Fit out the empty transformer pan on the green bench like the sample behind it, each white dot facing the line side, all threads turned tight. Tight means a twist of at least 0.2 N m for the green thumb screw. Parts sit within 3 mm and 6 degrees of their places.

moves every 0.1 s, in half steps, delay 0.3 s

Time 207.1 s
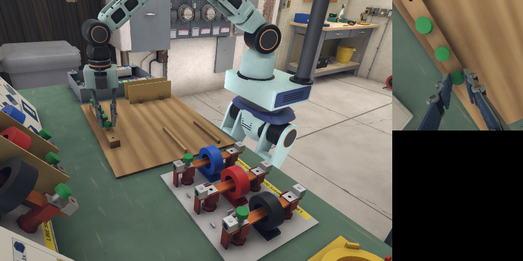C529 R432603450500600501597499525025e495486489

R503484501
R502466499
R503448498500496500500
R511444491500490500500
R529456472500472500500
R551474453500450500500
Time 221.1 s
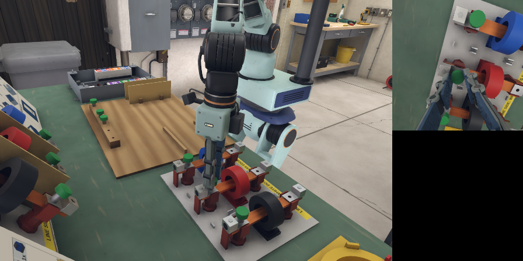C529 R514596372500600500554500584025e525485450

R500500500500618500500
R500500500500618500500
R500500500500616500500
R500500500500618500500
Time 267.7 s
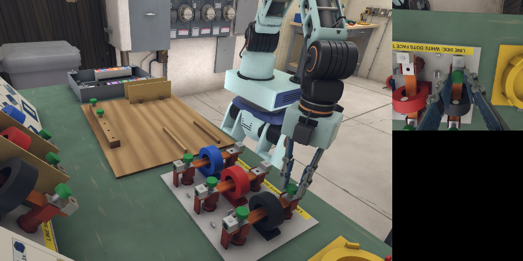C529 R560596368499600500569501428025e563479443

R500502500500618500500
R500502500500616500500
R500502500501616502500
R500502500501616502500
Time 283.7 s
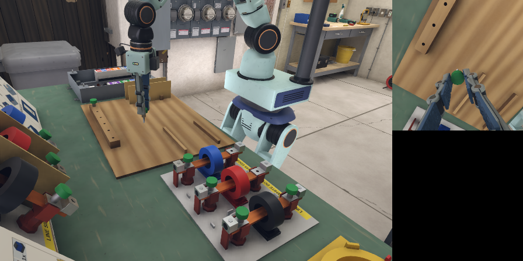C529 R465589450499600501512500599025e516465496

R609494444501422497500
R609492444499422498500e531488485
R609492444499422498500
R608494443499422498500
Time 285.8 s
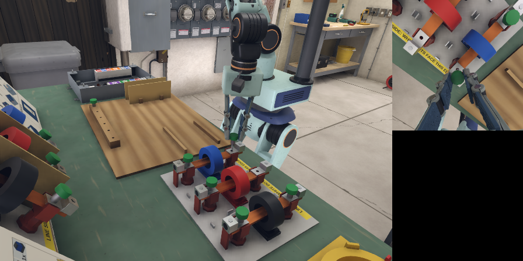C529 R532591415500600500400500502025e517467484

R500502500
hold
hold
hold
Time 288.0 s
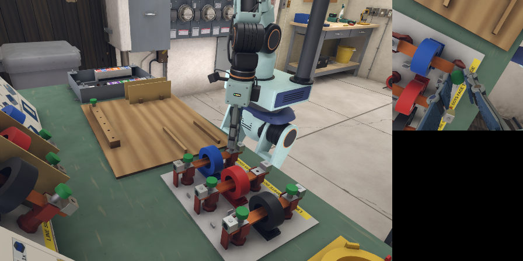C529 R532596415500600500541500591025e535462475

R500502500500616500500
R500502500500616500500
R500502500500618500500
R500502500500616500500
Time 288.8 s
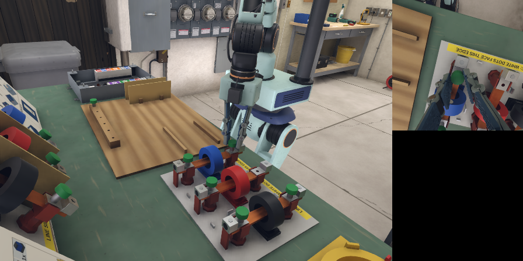C529 R532596415500600500583500444025e547460472

R500502500500618500500
R500502500500618500500
R500502500500616500500
R500502500500616500500
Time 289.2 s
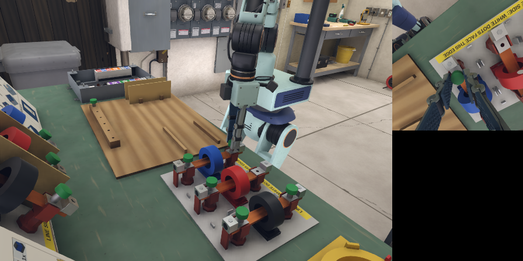C529 R532596415499600500512500401025e553460470

R500502500500616500500
R500502500500616500500
R500502500500616500500
R500502500500610500500
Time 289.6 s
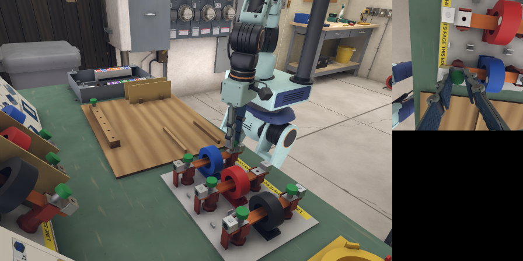C529 R532596415500600500431500427025e558460468

R500502500500586500500
R500502500500558500500
R500502500500530500500
hold
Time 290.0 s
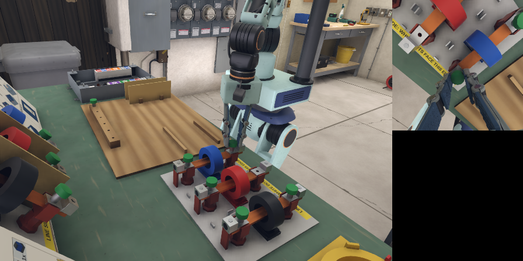C529 R532596415500600500400500504025e564461466

hold
R500502500500498500510
hold
hold
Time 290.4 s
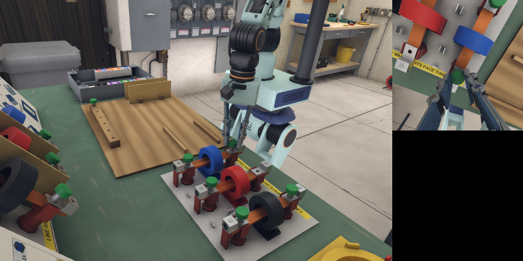C529 R532596415500600500405500531025e566461465

hold
R500500500500494500500
R500496500500466500500
R500494500500432500500
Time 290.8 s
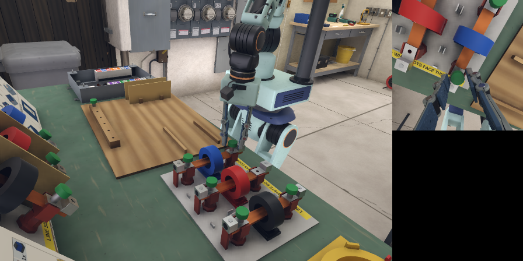C529 R532596415500600500405499531035e566461465

R500496500500404500500
R499500498500390500500
R499500498500384500500
R500498500500382500500
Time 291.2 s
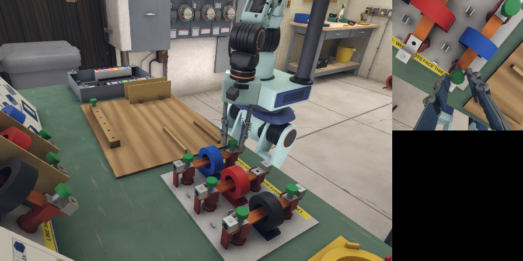C529 R532595415500600500400499506035e564461466

R500498500500384500500
R500500500500384500500
R500502500500384500500
R500500500500382500500
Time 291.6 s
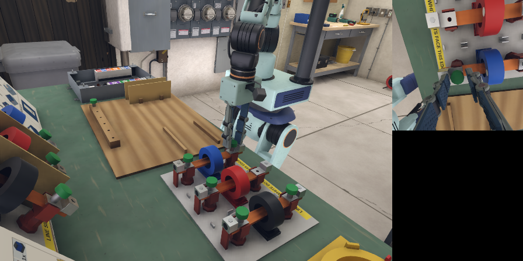C529 R532595415499600500429500430035e559460468

R500500500502384499500
R500500500502384499500
R500500500500384500500
R500500500500386500500
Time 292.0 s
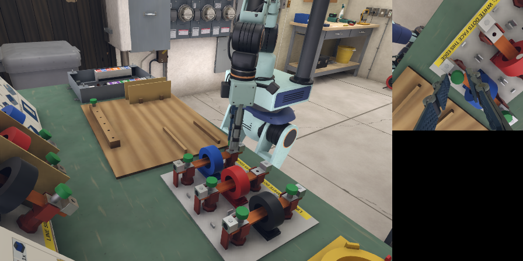C529 R532595415499600500508500400035e553459470

R500500500500384500500
R500500500502384499500
R501500502502386499500
R500500500499384498500
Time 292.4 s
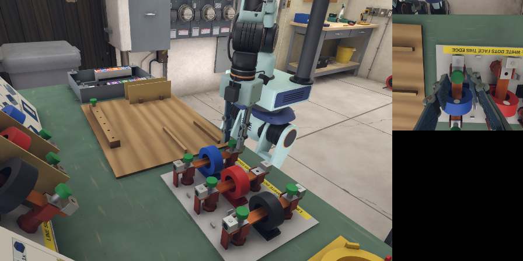C529 R532595415499600500581501442035e548459472

R500500500499382498500
R500500500500384500500
R500500500500384500500
R500500500500384500500
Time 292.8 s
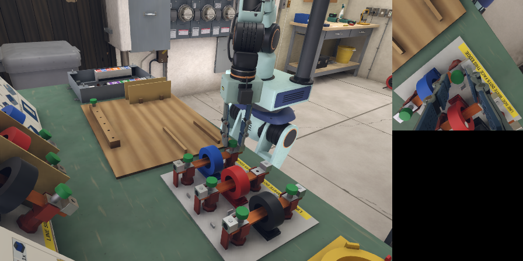C529 R532595415500600501597500524035e542460474

R500500500500384500500
R500500500500382500500
R500502500500384500500
R500502500500384500500
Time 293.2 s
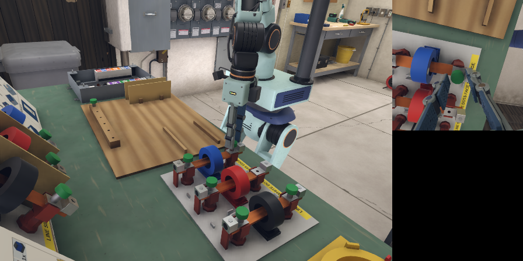C529 R532595415500600501544500590035e536461476

R500500500500384500500
R500500500500382500500
R500500500500384500500
R500500500500390500500
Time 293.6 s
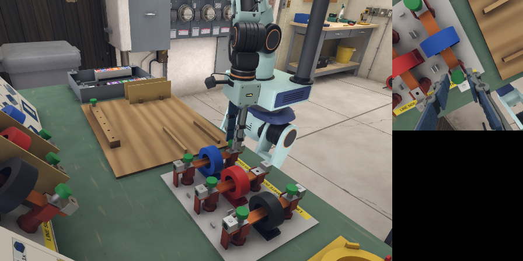C529 R532595415500600501460499592035e529463477

R500500500500414500500
R500500500500442500464
R500500500500470500500
hold
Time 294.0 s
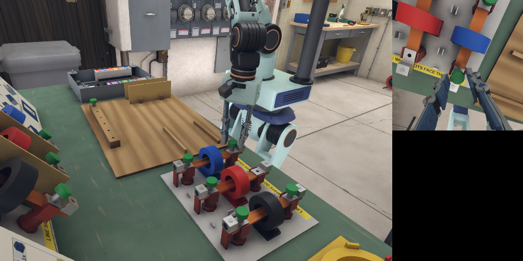C529 R532595415499600500405499530035e520467480

hold
R500500500502506499500
R500502500502536499500
R500502500499572498500
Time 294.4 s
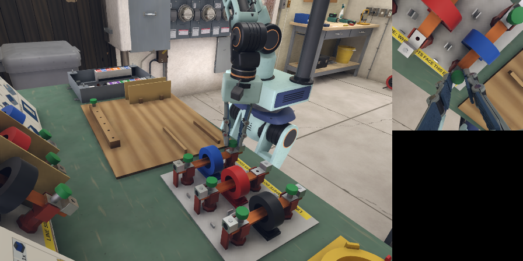C529 R532595415499600500400499502025e517469481

R501502502499598498500
R501502502500610500500
R501502502500614500500
R501502502500616500500
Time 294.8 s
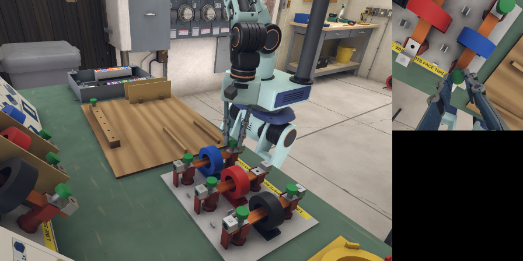C529 R532595415500600501404500529025e520467480

R501502502500616500500
R500502500500618500500
R500502500500616500500
R502502499500616500500
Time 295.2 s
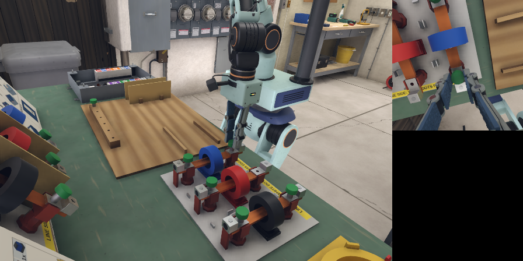C529 R532595415500600500457499591025e528464478

R502502499500616500500
R502502499500618500500
R502502499500618500500
R502502499500614500500
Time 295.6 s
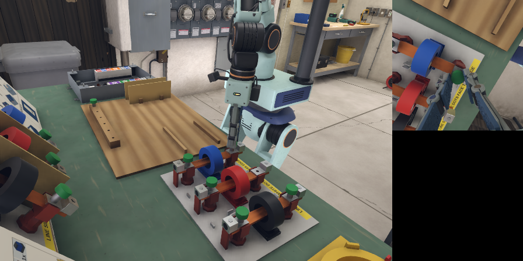C529 R532595415500600501542500591025e536461475

R502502499500616500500
R500502500500616500500
R499502498500614500500
R499502498500616500500
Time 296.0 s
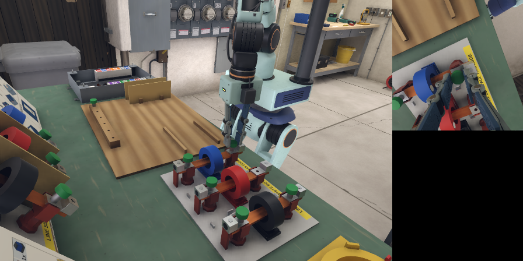C529 R532595415500600501596500527025e542460474

R499502498500616500500
R499502498500618500500
R499502498500618500500
R499502498500616500500
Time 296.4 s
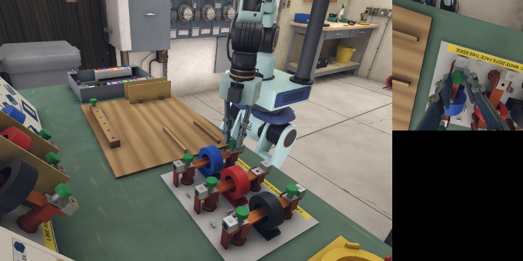C529 R532595415500600500583500444025e547460472

R499502498501616502500
R499502498501616502500
R498502501500616500500
R498502501500616500500
